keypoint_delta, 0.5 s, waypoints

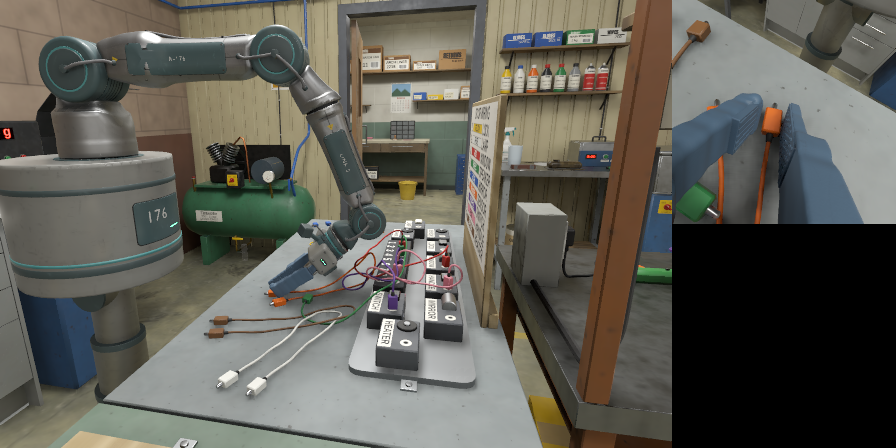R -138 358 831, -82 57 -9, -10 0 99, 22. Base. Camera 1237, 0 25 97, 100 2 0

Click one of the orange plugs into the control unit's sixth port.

R502499500497499522501499479 B500500500
